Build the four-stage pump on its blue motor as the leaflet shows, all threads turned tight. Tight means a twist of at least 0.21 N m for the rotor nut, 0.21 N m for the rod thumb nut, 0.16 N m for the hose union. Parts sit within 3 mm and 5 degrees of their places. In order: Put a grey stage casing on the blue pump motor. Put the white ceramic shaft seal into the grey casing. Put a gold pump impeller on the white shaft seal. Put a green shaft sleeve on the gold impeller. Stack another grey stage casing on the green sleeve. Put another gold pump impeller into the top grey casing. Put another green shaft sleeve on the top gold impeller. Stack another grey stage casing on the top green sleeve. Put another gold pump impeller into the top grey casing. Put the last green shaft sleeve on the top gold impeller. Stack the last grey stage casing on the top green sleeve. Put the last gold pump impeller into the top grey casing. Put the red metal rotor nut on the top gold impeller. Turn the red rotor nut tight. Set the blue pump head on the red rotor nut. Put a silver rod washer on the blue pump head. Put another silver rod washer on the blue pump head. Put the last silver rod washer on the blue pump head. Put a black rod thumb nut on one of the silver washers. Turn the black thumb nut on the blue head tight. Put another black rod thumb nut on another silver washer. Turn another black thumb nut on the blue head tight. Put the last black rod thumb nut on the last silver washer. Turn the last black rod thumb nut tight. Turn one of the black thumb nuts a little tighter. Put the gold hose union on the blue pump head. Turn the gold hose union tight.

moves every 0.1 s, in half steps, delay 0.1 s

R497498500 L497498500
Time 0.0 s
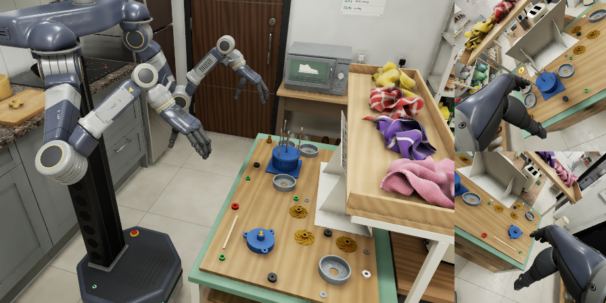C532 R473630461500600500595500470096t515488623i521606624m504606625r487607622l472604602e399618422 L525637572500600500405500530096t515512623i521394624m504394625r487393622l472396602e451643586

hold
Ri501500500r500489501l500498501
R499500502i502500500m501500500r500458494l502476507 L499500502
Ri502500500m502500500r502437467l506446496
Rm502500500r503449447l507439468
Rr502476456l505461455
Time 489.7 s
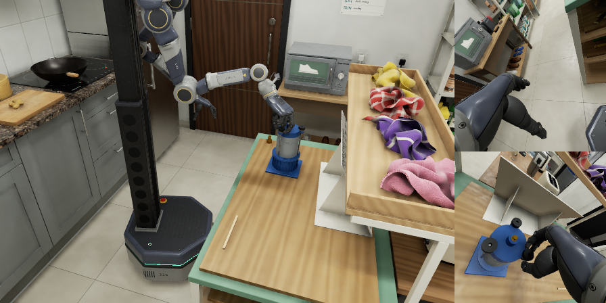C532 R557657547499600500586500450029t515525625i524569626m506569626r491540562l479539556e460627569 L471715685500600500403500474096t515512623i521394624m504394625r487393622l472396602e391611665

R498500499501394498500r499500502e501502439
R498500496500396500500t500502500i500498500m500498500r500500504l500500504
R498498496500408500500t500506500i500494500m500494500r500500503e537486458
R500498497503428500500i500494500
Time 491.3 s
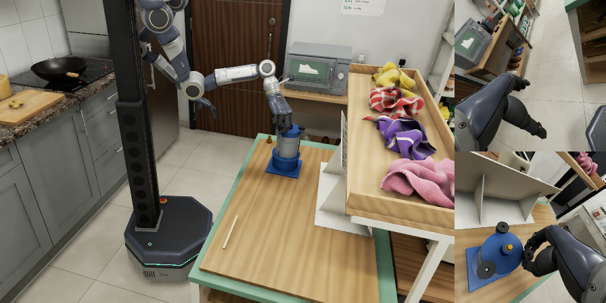C532 R557657547501600500527500404019t515529624i524563626m506563625r490540559l479540554e471622575 L471715685500600500403500474096t515512623i521394624m504394625r487393622l472396602e391611665

R498498499500610503500
R498498499502610501500t504519494m500492497r500501498l500501498
R498498499500602500500
R497498500499582502500
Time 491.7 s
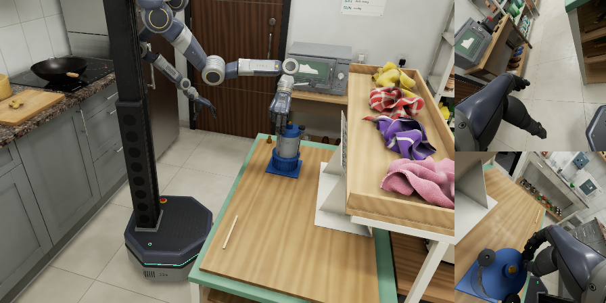C532 R557657547501600500457501410020t513529624i524563626m506564625r490541557l478541552e487610578 L471715685500600500403500474096t515512623i521394624m504394625r487393622l472396602e391611665

R496498499500556503500t506519494r499501499
R496498499502526501500t506517495i499492497
Rt507519494i499491497r499502499
hold
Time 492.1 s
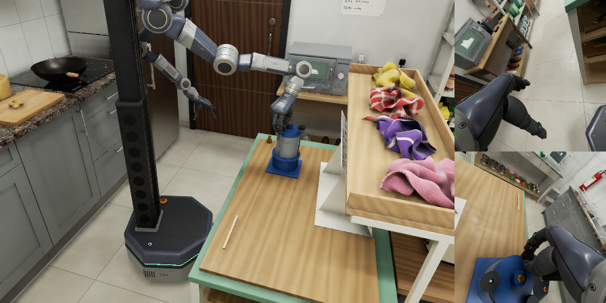C532 R557657547500600500430500429019t513529624i524562625m507564626r490542556l478542551e499598575 L471715685500600500403500474096t515512623i521394624m504394625r487393622l472396602e391610665

Rr500501500
Rt504512497i499495499m499494498
Rt500502500i500499500m500499500r500499500
R497498500500494500500t500499500i500501500m500501500
R497498500500478500500t500498500i500502500m500503500
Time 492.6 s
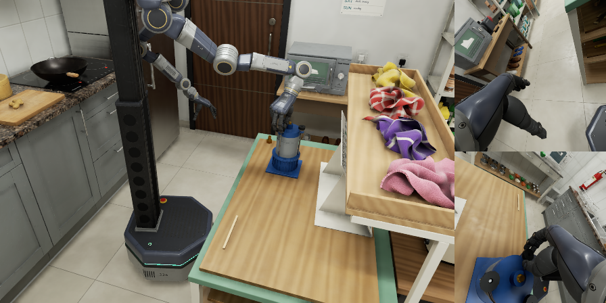C532 R557657547500600500430500429021t513527625i525563626m507565626r490543556l478542551e499598575 L471715685500600500403500474096t515512623i521394624m504394625r487393622l472396602e391610665

R497498500501458498500t501497500i499504500m500504500
R497498500501436498500t500497500
R497498500500420500500t500498500i500503500m500502500
R497498500498416499500t501500500i500502500r500499502l500499501
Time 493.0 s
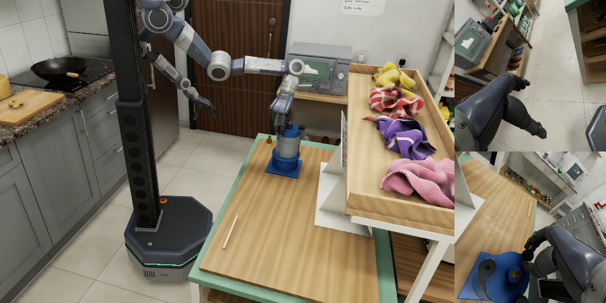C532 R557657547500600501462501408028t513524625i524567626m507569626r490542556l478542551e486611578 L471715685500600500403500474096t515512623i521394624m504394625r487393622l472396602e391610665

R498498499500422500500r500498506l501498505
R498498499500438500500l500499504e447536493
R498500499500458500500l500499503
Rr500500502l501498503
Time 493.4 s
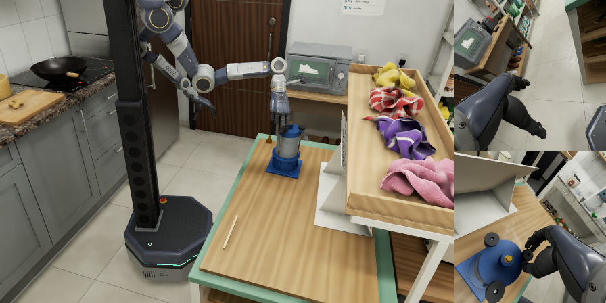C532 R557657547500600500514500401029t514525625i524568626m507569626r490540561l478540555e474620577 L471715685500600500403500474096t515512623i521394624m504394625r487393622l472396602e391610665

R498500499498496499500r500500502l501499503
Rt501504500i499496500m500496500r500500504l501500504
R497498500500500500500t501506500i499494500m500494500
Rt500506500i500494500m500494500
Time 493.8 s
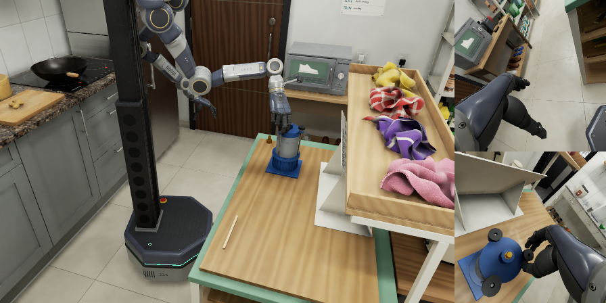C532 R557657547500600500518500402025t515526625i524566626m507567626r490540565l479539559e474620576 L471715685500600500403500474096t515512623i521394624m504394625r487393622l472396602e391610665

Rt500501500
Rt501510497i499495498m499495497r500500499l500500499
Rt502521493i498490496m499490495r500500497l500500497
R497500500500502500500t503530488i498486495m499486493l501500497
R497498500500522500500i498486495r500500497
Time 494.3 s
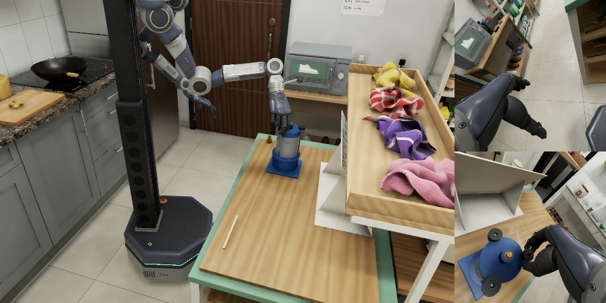C532 R557657547500600500518500402020t515529624i524563625m506564625r490540564l478539558e474620576 L471715685500600500403500474096t515512623i521394624m504394625r487393622l472396602e391610665

R498498499500548500500r500500497l501501497
R498498499500560500500i497485495
R497498497500562500500t506528489i497486495r500500497l500500498
R494498498500564500500m499485494r500501497l500500498
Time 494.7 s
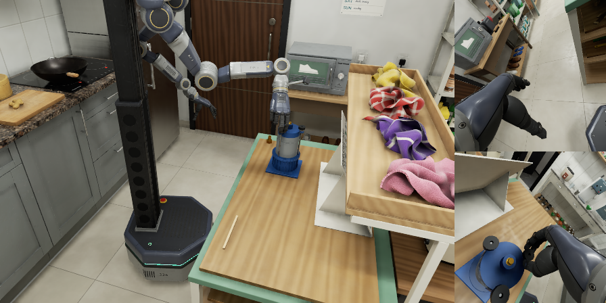C532 R557657547500600500483500401018t512530624i524562625m506565625r490540561l479540555e484612579 L471715685500600500403500474096t515512623i521394624m504394625r487393622l472396602e391610665

R493498499500564500500
R493498499500564500500t508528490i498488496r500501498l500501498
R493498499503562500500
R494498501503542500500
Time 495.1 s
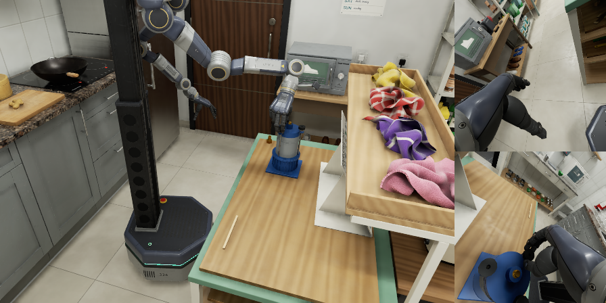C532 R557657547500600499440500420018t512530624i524561625m506565625r490541558l478540553e497600576 L471715685500600500403500474096t515512623i521394624m504394625r487393622l472396602e391610666

R494498501502518501500t509528489r500501498l500501499
hold
R493498502
hold
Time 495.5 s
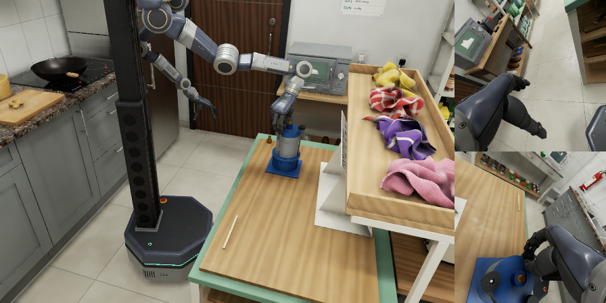C532 R557657547500600500430500429018t512530624i524561625m506565625r490542556l478541551e499597575 L471715684500600500403500474096t515512623i521394624m504394625r487393622l472396602e391610666

hold
R496498499500500500500
hold
Rt509528489m499484493r500501500l500500499
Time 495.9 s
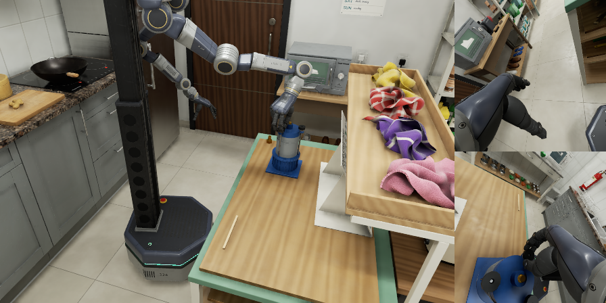C532 R557657547500600500430500429018t513530624i524561625m506565625r490542556l478541551e499597575 L471715685500600500403500474096t515512623i521394624m504394625r487393622l472396602e391610666

hold
Rt507520493i498492497m499489495
R494498501t502506499i499498499m500497499l500500501
R493498502501496498500t499499500i500501500m500501500r500499500
R493498502501480498500t500498500i500502500m500502500
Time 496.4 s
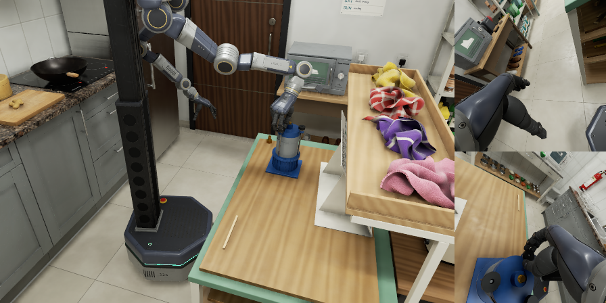C532 R557657547500600500430500428020t513528624i524562625m507565626r490543556l478541551e499598575 L471715685500600500403500474096t515512623i521394624m504394625r487393622l472396602e391610665

R495498503500460500500t500497500i500503500m500503500
R496500502500438500500t500497499i500504500m500504500
R497500500500422500500m500502500
R497500500500416500500i500502500
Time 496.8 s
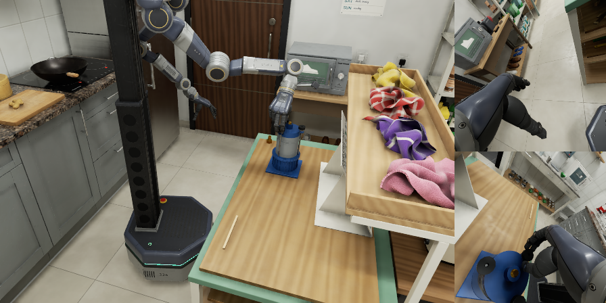C532 R557657547500600500467500406028t514525624i524566625m507569626r490542556l478542552e487610579 L471715685500600500403500474096t515512623i521394624m504394625r487393622l472396602e391610665

R498498499500420500500r500499502l500500502
R498498499500436500500t501500501i500501500l500500503
R500500500498454499500r500499506l501498505
R500500500498476499500t501501501r500499504l501499503
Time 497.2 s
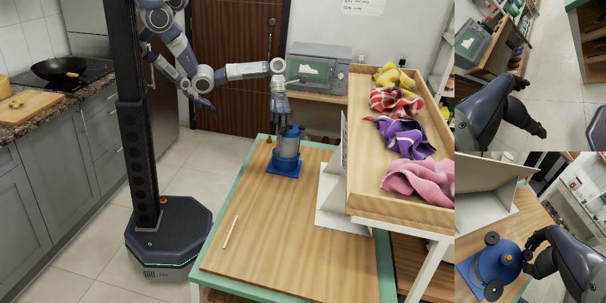C532 R557657547500600500516500401029t514524624i525567625m507569626r490541559l478541555e475620576 L471715685500600500403500474096t515512623i521394624m504394625r487393622l472396602e391610665

Rt501501500i499501500
Rr500500502l500500502
R496500499t501506500i499496501m500494500r500500505l501499503
Rt500505500i500496500
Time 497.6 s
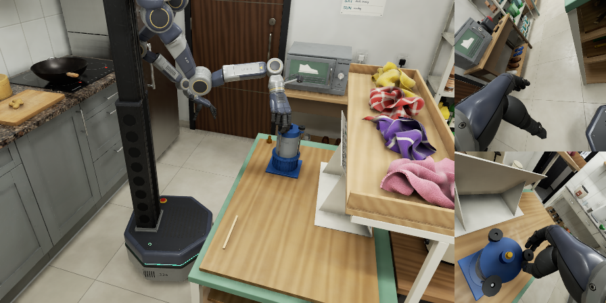C532 R557657547500600499519499402027t515526624i524568625m507568626r490540564l478540558e474620576 L471715685500600500403500474096t515512623i521394624m504394625r487393622l472396602e391610665

Rt500505500i500495500m500494500
Rt500499500i500494500m500499500
Rt500507498i500496499m499496498r500500499
Rt501519494i499492497m499491496r500500497l500500498
Rt503529489i498488495m499487494
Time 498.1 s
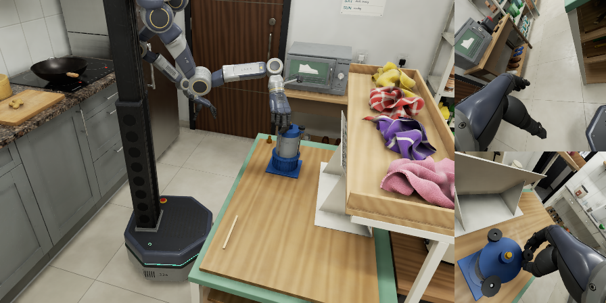C532 R557657547500600500518500402020t515528624i524563625m506564625r491540565l479539559e474620576 L471715685500600500403500474096t515512623i521394624m504394625r487393622l472396602e391610665

Rt501521493i498491497m500490496r500500497l501500497
R497498500500506500500r500500497
R497498497501530498500l501501498
R497498497501552498500r500500497l500500498
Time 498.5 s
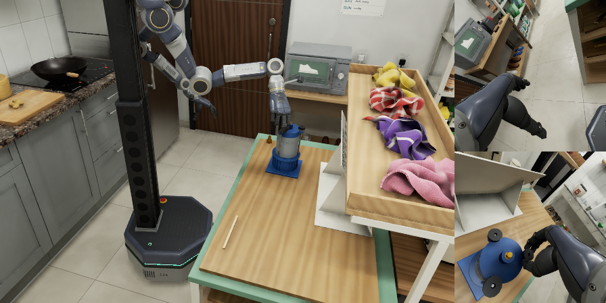C532 R557657547500600500514500401019t515530624i524563625m507564625r491540562l479539556e474620576 L471715685500600500403500474096t515512623i521394624m504394625r487393622l472396602e391610665

R497498500502562501500t503522493i498490497m499488496l500500498
R496498499500564503500t505525491i498489496m499486494r499500497l500500498
R494498501500564500500t508527490i498488496m499484493l500501498
R493498499500564500500i498489496r500501498l500501498
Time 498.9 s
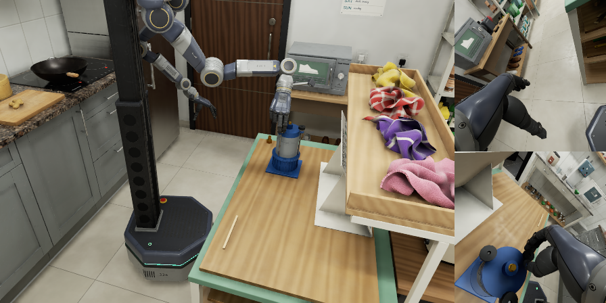C532 R557657547500600500469500405018t511530624i524561625m507565626r490540559l479540553e485611578 L471715685500600500403500474096t515512623i521394624m504394625r487393622l472396602e391610665

R493498499502564501500r500501498
R494498501502560501500t510528490m498484493l500501499
R493498502500536500500
R493498502500514500500t512528490r500502499l500501499
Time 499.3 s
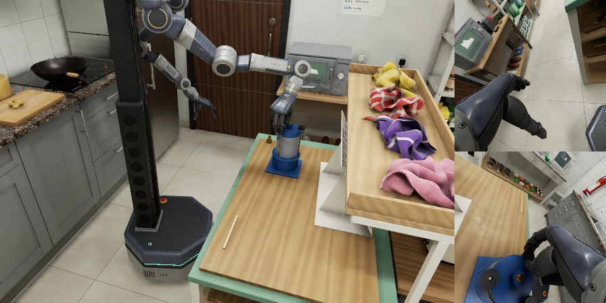C532 R557657547500600500431500428018t510530624i524561625m507565626r490541557l478541552e499598575 L471715684500600500403500474096t515512623i521394624m504394625r487393622l472396602e391610666

hold
Rt513528489
hold
hold
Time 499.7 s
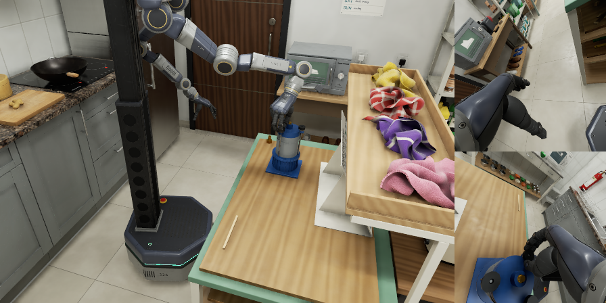C532 R557657547500600500430500429018t511530624i524561625m507565626r490542556l478542551e499598575 L471715685500600500403500474096t515512623i521394624m504394625r487393622l472396602e391610666

R497498500500500500500t514528489m498483493r499501500
hold
hold
hold
